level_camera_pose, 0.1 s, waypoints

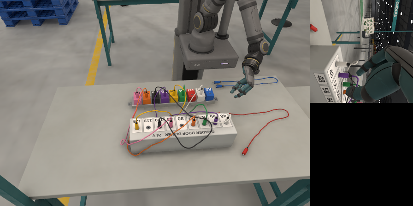R 321 572 603, -66 71 -24, 8 -25 -96, 15, tips 13 20 105, 13 58 105, 6 37 62. Base. Camera 748, -1 72 69, 100 1 0
R580643401434571476508475404015t500500500i500500500m500500500 B500500500

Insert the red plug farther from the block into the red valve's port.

R591637382434567465537489408015t501500500 B500501500
